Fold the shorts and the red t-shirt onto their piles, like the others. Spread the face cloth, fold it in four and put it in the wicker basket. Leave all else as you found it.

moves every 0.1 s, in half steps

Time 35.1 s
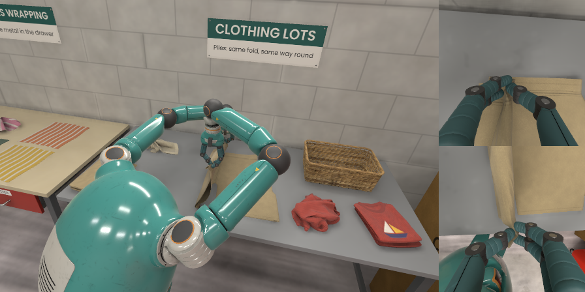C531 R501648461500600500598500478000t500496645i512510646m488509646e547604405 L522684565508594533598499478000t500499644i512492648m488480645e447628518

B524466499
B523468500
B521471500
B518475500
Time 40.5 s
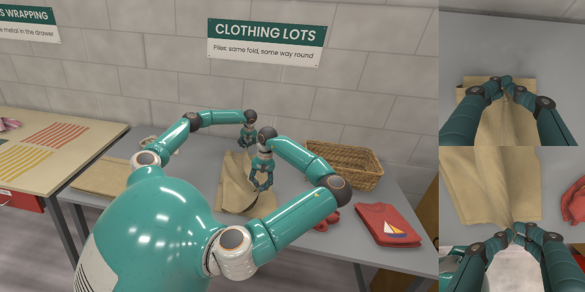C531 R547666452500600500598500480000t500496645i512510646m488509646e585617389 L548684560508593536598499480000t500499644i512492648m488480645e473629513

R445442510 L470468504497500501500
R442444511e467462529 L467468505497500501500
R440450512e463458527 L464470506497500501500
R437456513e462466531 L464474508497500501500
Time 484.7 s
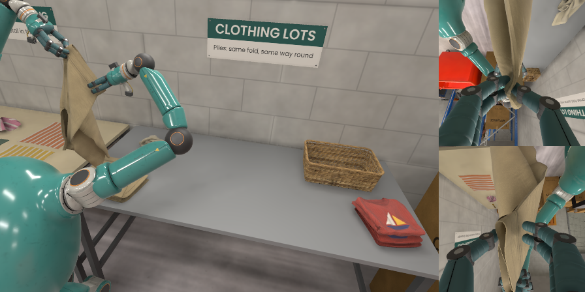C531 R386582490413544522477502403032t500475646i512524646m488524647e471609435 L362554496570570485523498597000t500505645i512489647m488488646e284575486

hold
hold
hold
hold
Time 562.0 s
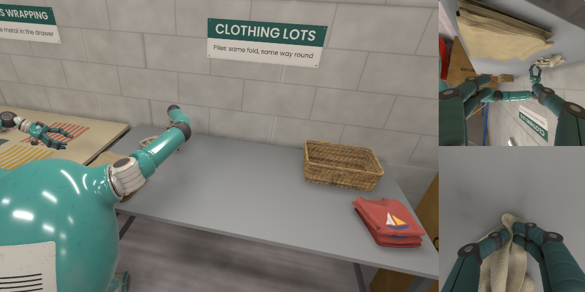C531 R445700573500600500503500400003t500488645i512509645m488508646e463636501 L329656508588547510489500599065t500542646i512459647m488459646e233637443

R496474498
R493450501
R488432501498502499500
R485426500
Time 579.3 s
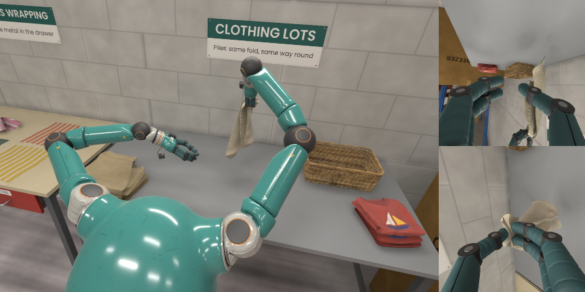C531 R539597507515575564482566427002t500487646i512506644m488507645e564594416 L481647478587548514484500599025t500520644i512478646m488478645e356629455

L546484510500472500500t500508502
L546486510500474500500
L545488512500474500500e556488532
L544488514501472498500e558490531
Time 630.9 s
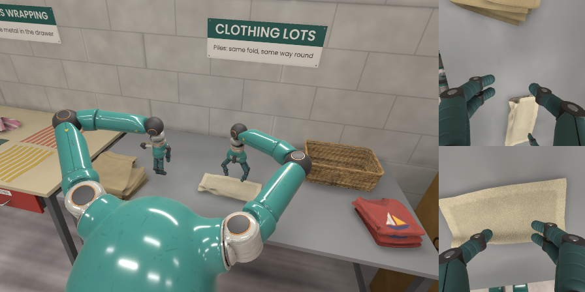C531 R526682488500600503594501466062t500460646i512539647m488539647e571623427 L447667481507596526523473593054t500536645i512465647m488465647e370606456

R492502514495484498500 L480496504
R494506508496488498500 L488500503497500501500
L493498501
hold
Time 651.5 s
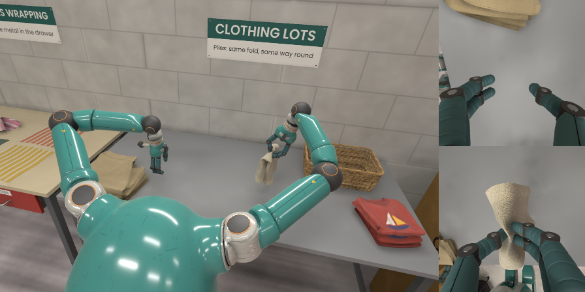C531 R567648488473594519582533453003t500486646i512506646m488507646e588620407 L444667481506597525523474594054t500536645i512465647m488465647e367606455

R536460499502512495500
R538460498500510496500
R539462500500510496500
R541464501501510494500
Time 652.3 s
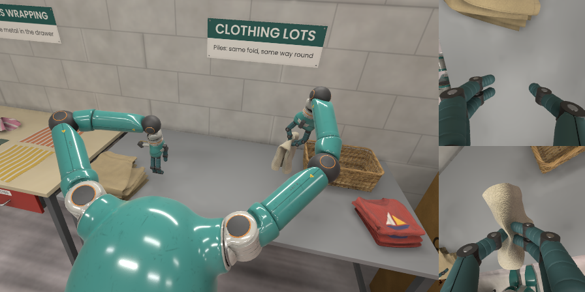C531 R586633487482595524576529442003t500486646i512506646m488507646e584612408 L444667481506597525523474594054t500536645i512465647m488465647e367606455

R537478497500508496500
R529484498502506496500
R521488498502504496500
R509494500
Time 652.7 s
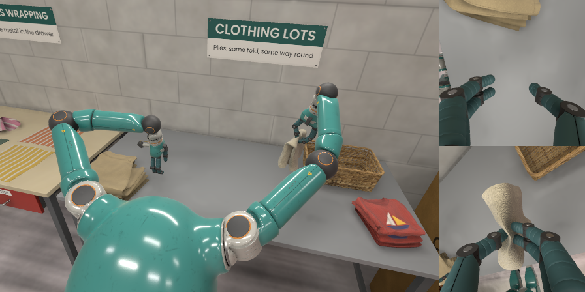C531 R592629487485596526574528439003t500486646i512506646m488507646e582610409 L444667481506597525523474594054t500536645i512465647m488465647e367606455

R502498501500502500500
hold
hold
hold
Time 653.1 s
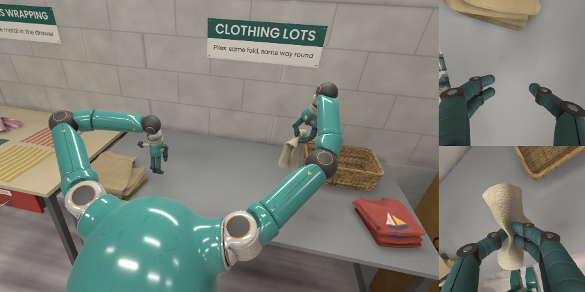C531 R592629487485596526574528439003t500486646i512506646m488507646e582610409 L444667481506597525523474594054t500536645i512465647m488465647e367606455

hold
hold
hold
hold
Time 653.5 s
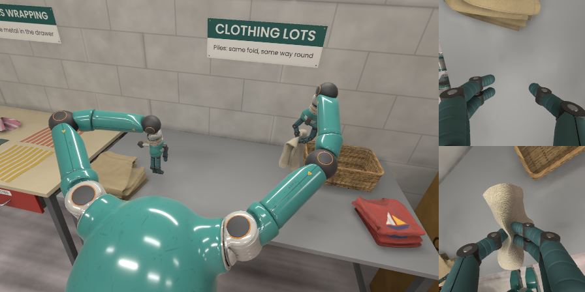C531 R592629487485596526574528439003t500486646i512506646m488507646e582610409 L444667481506597525523474594054t500536645i512465647m488465647e367606455

hold
hold
hold
hold
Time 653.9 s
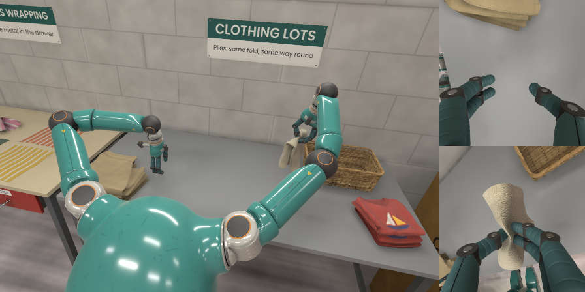C531 R592629487485596526574528439003t500486646i512506646m488507646e582610409 L444667481506597525523474594054t500536645i512465647m488465647e367606455

hold
hold
hold
hold
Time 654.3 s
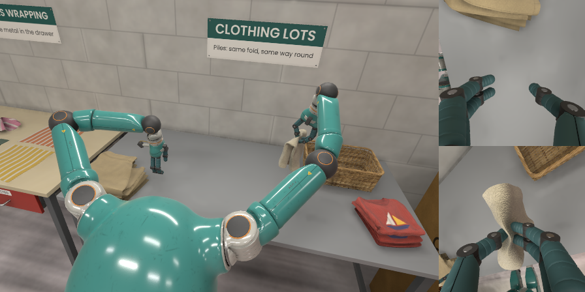C531 R592629487485596526574528439003t500486646i512506646m488507646e582610409 L444667481506597525523474594054t500536645i512465647m488465647e367606455

hold
hold
hold
hold
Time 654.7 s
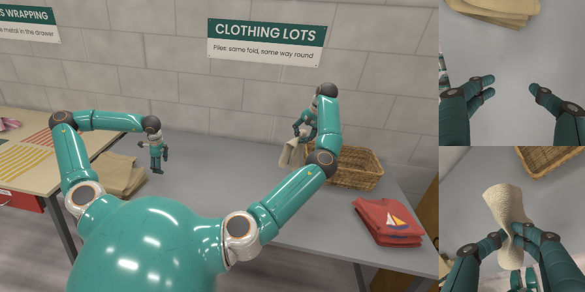C531 R592629487485596526574528439003t500486646i512506646m488507646e582610409 L444667481506597525523474594054t500536645i512465647m488465647e367606455

hold
hold
hold
hold
hold
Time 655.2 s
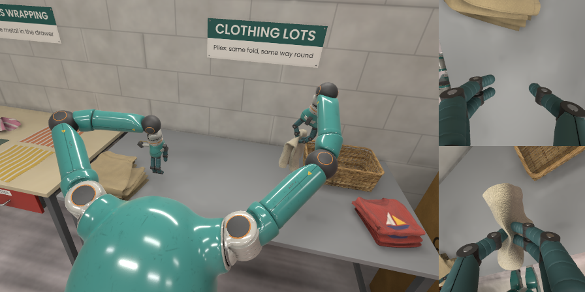C531 R592629487485596526574528439003t500486646i512506646m488507646e582610409 L444667481506597525523474594054t500536645i512465647m488465647e367606455

hold
hold
L502500501t500501500i500499500m500499500
R493502501 L506496501504504502500t500509500i500491500m500491500
R482502505 L511492501507512503500t500511500i500489500m500489500
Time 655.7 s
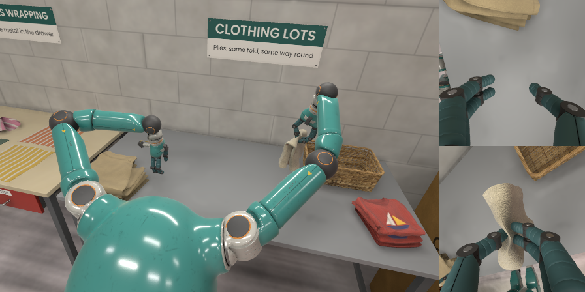C531 R591629487485596526574528439003t500486646i512506646m488507646e582610409 L445666481506596526524474593057t500538645i512464647m488464647e368606455

R473504507 L518490499513518506500m500490500
R465506510499500502500 L524488500516522509500
R462506511 L526486501517526510500
R462506511497502501500 L526484501516526509500
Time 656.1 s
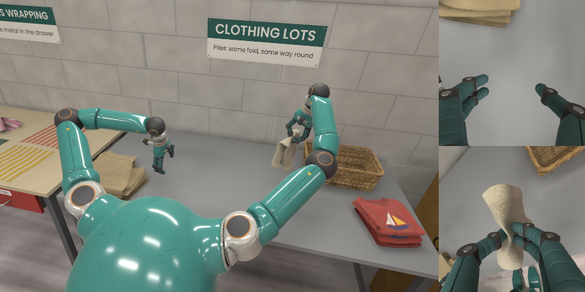C531 R584631489485596525574528439003t500486646i512506646m488507646e582611410 L450664482505593535541466585075t500547645i512455647m488454647e372604457

R463506509497502501500 L526486501516526509500i500499500
R463506509 L526486501516526507500
R462506511499500502500 L524486500518526508500
R460506510 L524486500517524510500
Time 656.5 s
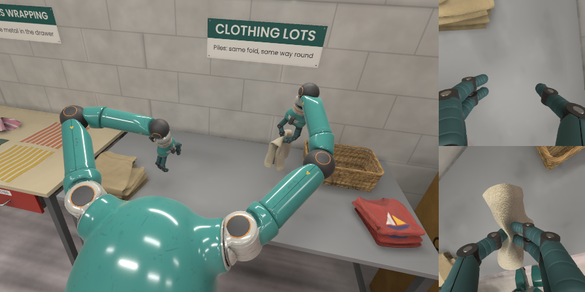C531 R576632491484596524573528438003t500487646i512506646m488507646e581611411 L455660482507589546559459570076t500547645i512454647m488454647e377602458

R460506510499502502500 L525486503516524509500e520484500
R463506509 L525486503516526509500
R463506509 L524486500516526507500
R462506511499500502500 L524486500516526507500
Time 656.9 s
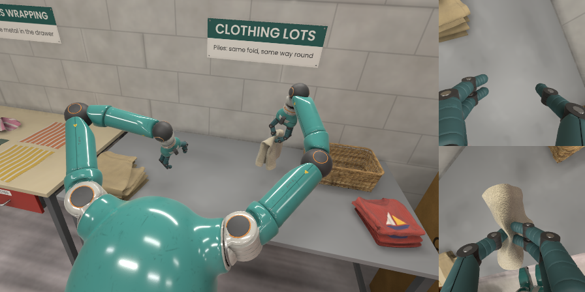C531 R568633493484596524573528437003t500487646i512506646m488507646e580612413 L461657482511583555574456552076t500547645i512454647m488454647e381600458

R462506511 L524486500518526508500
R462506511499502502500e490494513 L525486503517524510500
R463506509e491494511 L525486503516524509500
R463506509499500502500e490500513 L526486501516526507500
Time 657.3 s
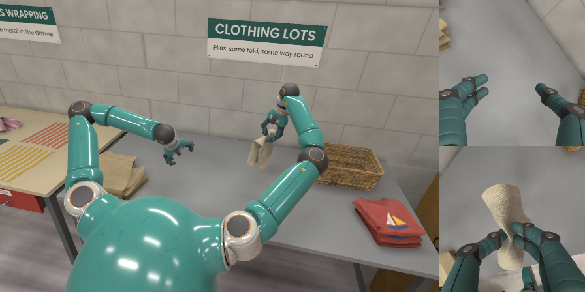C531 R559635496483596523572528436003t500487646i512506646m488507646e578611416 L467654483516576562585457531076t500547645i512454647m488454647e384598459

R462508511e488498512 L524486500516526507500
R462506511497502501500e485498513 L523486502516526509500
R460506510 L523486502517526510500
R462506511 L523488502518524508500
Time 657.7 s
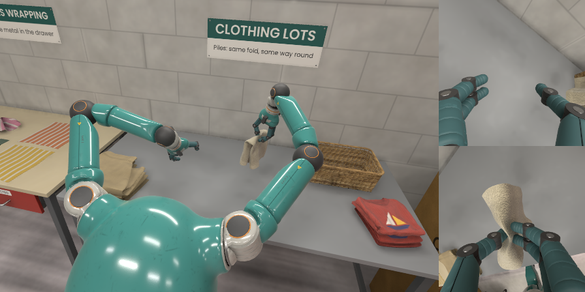C531 R550636498482596522571528436003t500487646i512506646m488507646e575611419 L472651483524569568592460508076t500547645i512454647m488454647e386597459

R463506509499500502500 L523488502516524507500
R463506509 L523486502516526509500
R462506511499502502500 L523486502516526509500
R462506511 L525486503516526507500
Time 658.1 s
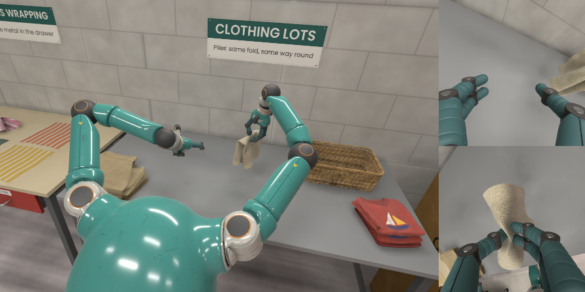C531 R542638500482596521571528435003t500487646i512506646m488507646e572612422 L478647484533563571593467485076t500547645i512454647m488454647e386597459

R462506511499500502500 L525486503516526507500e500494496
R460506510499500502500 L523486502517526510500
R463506509 L523486502517524510500
R463506509499502502500 L523486504516524507500
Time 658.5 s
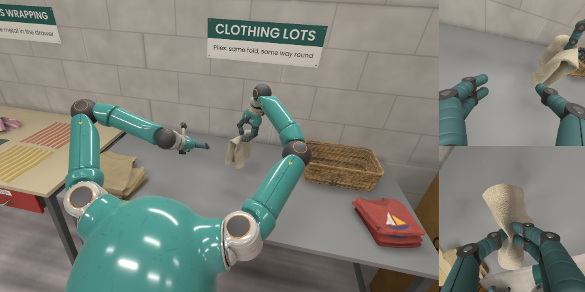C531 R534639503481596520571528435003t500487646i512506646m488507646e568612426 L483644484542556571590477464076t500547645i512454647m488454647e387596459

R462506511 L524486505516526507500
R462506511 L523486504516526509500
R463506509497500501500 L523486502516526509500
R463506509 L523486502516524507500
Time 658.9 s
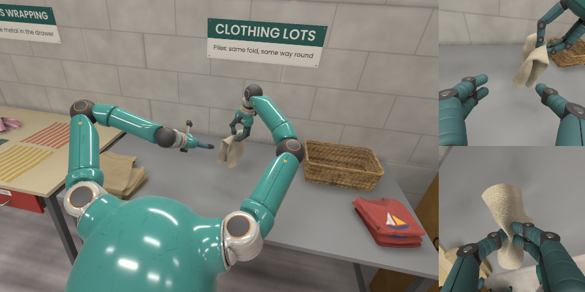C531 R525641505480596519570528434003t500487646i512506646m488507646e563612429 L489641485553551568582489445076t500547645i512454647m488454647e386597459

R465506508 L521488503515522507500
R473504507 L518490504513520506500
R480502506499502502500 L513492501509514504500
R487502505 L509496500507510503500
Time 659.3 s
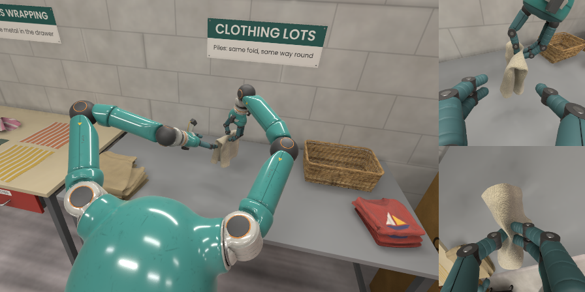C531 R519642507480596519570528434003t500487646i512506646m488507646e559612432 L493639486560547565574498433076t500547645i512454647m488454647e385598459

R492502503 L506496501
R497500501 Le500492496
L500500500
hold
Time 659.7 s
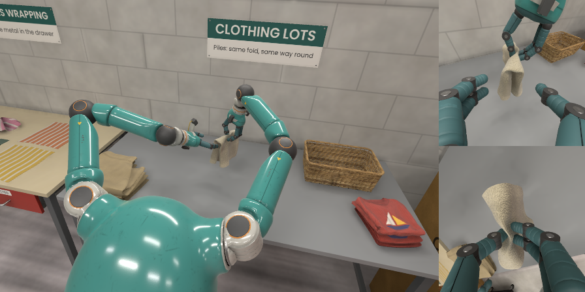C531 R518642507479596519569528434003t500487646i512506646m488507646e558613432 L494638486561546564572500431076t500547645i512454647m488454647e385597458

hold
hold
hold
hold
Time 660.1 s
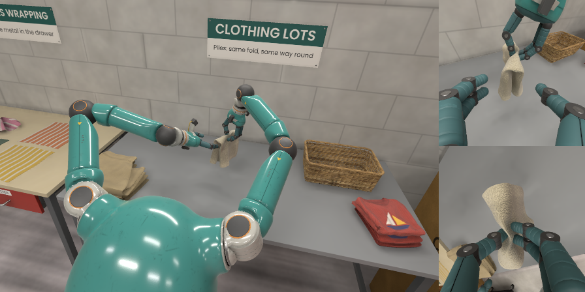C531 R518642507479596519570528434003t500487646i512506646m488507646e558613432 L494638486561546564572500431076t500547645i512454647m488454647e385597458

hold
hold
hold
hold
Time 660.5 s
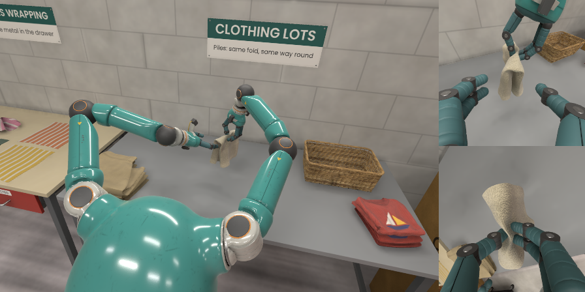C531 R518642507479596519569528434003t500487646i512506646m488507646e558613432 L494638486561546564572500431076t500547645i512454647m488454647e385597458

hold
hold
hold
hold
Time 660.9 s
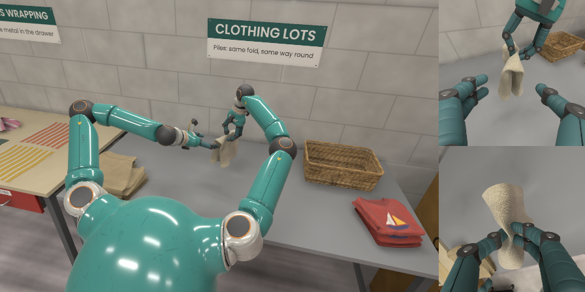C531 R518642507479596519569528434003t500487646i512506646m488507646e558613432 L494638486561546564572500431076t500547645i512454647m488454647e385597458

hold
hold
hold
hold
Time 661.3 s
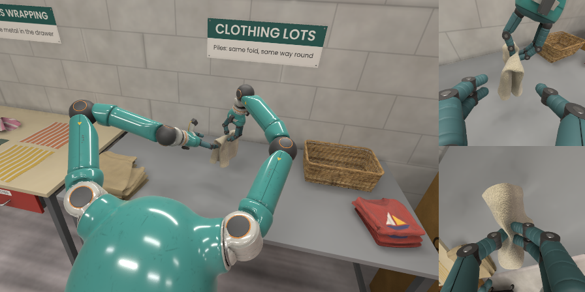C531 R518642507479596519569528434003t500487646i512506646m488507646e558613432 L494638486561546564572500431076t500547645i512454647m488454647e385597458

hold
hold
hold
hold
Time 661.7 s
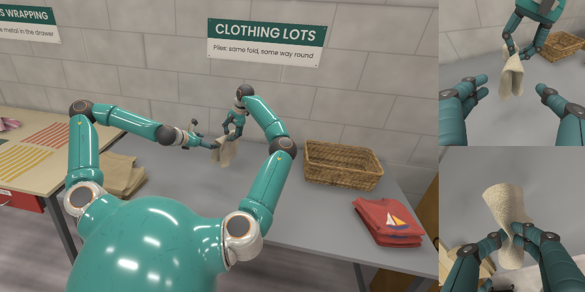C531 R518642507479596519569528434003t500487646i512506646m488507646e558613432 L494638486561546564572500431076t500547645i512454647m488454647e385597458

hold
hold
hold
hold
hold
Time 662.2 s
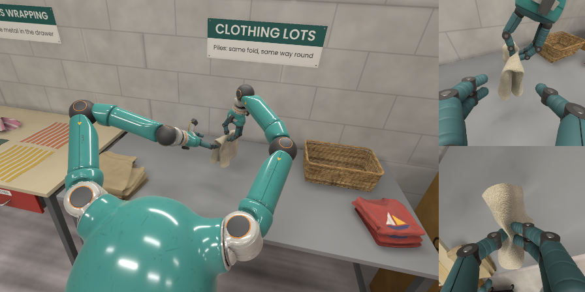C531 R518642507479596519569528434003t500487646i512506646m488507646e558613432 L494638486561546564572500431076t500547645i512454647m488454647e385597458

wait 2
L506506505
L513512510
L520518518
L525522522
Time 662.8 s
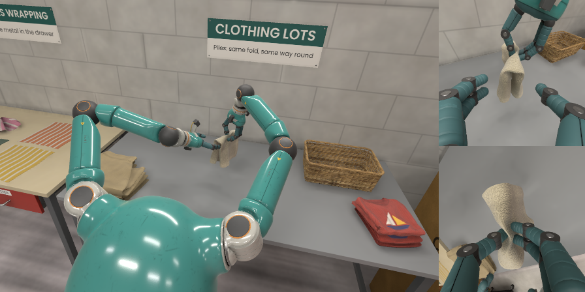C531 R518642507479596519569528434003t500487646i512506646m488507646e558613432 L496640488561546564572500431076t500547645i512454647m488454647e388598460

L526524525
L526524525
L527522523
L527522523
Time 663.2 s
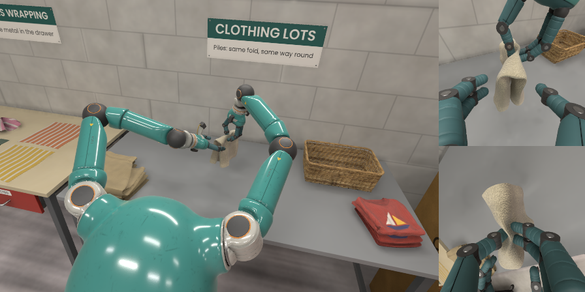C531 R518642507479596519570528434003t500487646i512506646m488507646e558613432 L502646493561547564572500431076t500547645i512454647m488454647e394602464

L526524525
L526524525e528514511
L523520522e525508507
L521518516
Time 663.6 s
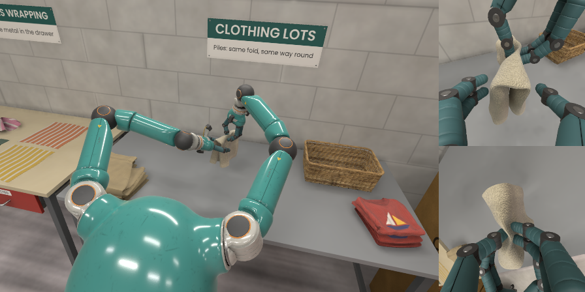C531 R518642507479596519570528434003t500487646i512506646m488507646e558612432 L508651499561547564573500431076t500547645i512454647m488454647e400605466

L516514514
L508510510
L505504504
hold
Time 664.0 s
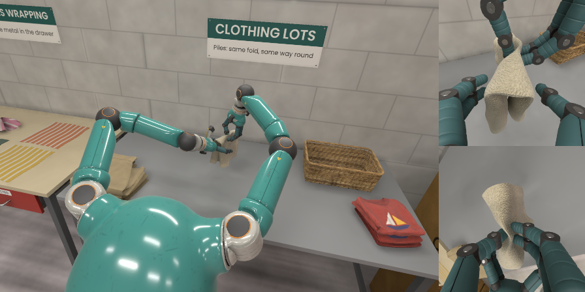C531 R518642507479596519570528434003t500487646i512506646m488507646e558613432 L510653501561547564573500431076t500547645i512454647m488454647e402607467

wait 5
Lt500495500i500505500m500505500
hold
Lt500495500
Lt500495500i500505500m500505500
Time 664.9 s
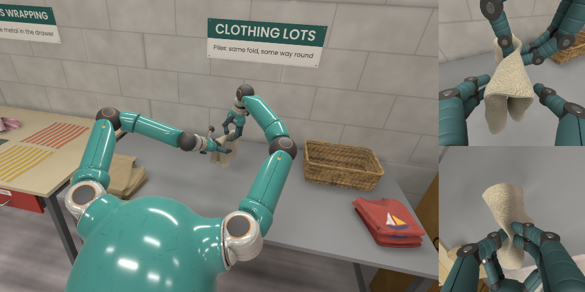C531 R518642507479596519569528434003t500487646i512506646m488507646e558613432 L510653501561546564573500431067t500543645i512458647m488458647e402607467

Lt500495500i500505500m500505500
Lt500495500i500505500m500505500
Lt500495500i500505500m500505500
Lt500495500i500505500m500505500
